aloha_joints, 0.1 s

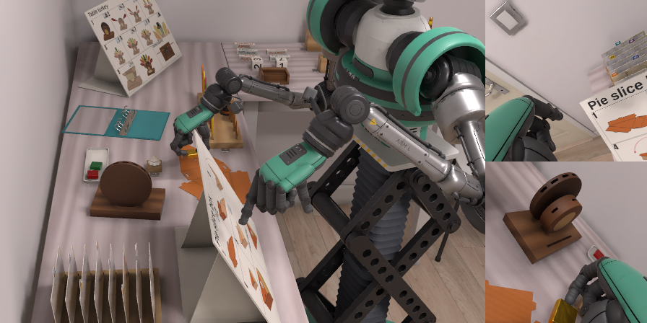R joints -12 13 7 127 14 -75 1, 400 -267 75, 2 -1 -100, 100 3 2, 16, tips 17 23 107, 18 62 108, 6 45 64, -10 42 58, -22 41 52. L joints 21 65 7 116 63 -89 21, 459 382 323, 0 0 -100, -100 0 0, 72, tips 15 12 123, 16 -105 124, 6 -43 75, -10 -40 66, -21 -39 60. Torso joints 328. Base. Camera 902 1258 978, -34 -80 -50, -93 36 5
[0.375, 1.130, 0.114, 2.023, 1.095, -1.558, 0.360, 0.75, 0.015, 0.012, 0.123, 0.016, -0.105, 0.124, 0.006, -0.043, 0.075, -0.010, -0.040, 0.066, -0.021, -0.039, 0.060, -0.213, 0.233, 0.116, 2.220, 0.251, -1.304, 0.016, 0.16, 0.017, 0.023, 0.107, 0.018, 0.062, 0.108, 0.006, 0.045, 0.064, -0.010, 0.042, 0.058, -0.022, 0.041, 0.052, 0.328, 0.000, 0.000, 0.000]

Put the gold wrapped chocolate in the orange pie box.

[0.377, 1.130, 0.112, 2.022, 1.095, -1.558, 0.360, 0.74, 0.015, 0.012, 0.123, 0.016, -0.106, 0.124, 0.006, -0.043, 0.075, -0.010, -0.040, 0.067, -0.021, -0.039, 0.060, -0.333, 0.224, 0.056, 2.271, 0.192, -1.227, 0.065, 0.00, 0.017, 0.025, 0.105, 0.019, 0.056, 0.106, 0.006, 0.045, 0.064, -0.010, 0.042, 0.058, -0.021, 0.041, 0.052, 0.327, 0.000, 0.000, 0.000]
